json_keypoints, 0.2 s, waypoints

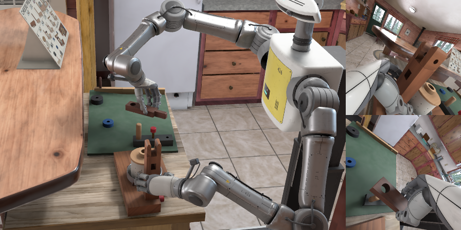R 573 -142 201, -16 22 -96, -59 -80 -9, 34, tips 14 25 134, 25 75 135, 6 76 135, -11 76 131. L 598 191 137, 5 -90 -42, -100 -5 -1, 72, tips 11 -7 134, 25 -95 135, 6 -95 135, -12 -96 131. Base. Camera 812 1472 1163, -18 -84 -52, -98 18 5
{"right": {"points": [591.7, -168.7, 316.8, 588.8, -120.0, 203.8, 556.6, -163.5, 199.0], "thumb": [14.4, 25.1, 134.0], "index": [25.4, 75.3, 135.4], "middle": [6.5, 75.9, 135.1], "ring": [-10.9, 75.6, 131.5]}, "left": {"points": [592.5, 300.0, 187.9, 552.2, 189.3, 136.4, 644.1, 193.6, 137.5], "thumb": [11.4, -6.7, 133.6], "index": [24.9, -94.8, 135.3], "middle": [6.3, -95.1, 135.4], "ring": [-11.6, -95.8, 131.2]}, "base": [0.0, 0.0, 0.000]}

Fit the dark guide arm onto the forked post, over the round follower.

{"right": {"points": [596.6, -135.2, 319.9, 597.1, -91.4, 206.5, 568.9, -118.6, 202.7], "thumb": [17.4, 59.1, 121.9], "index": [23.5, 56.5, 129.5], "middle": [6.6, 65.8, 131.3], "ring": [-11.0, 70.4, 130.3]}, "left": {"points": [592.5, 300.1, 187.3, 552.2, 189.4, 136.0, 643.9, 193.7, 137.0], "thumb": [11.8, -7.1, 133.4], "index": [24.9, -95.0, 135.5], "middle": [6.0, -95.3, 135.3], "ring": [-11.6, -96.3, 131.2]}, "base": [0.0, 0.2, 0.000]}
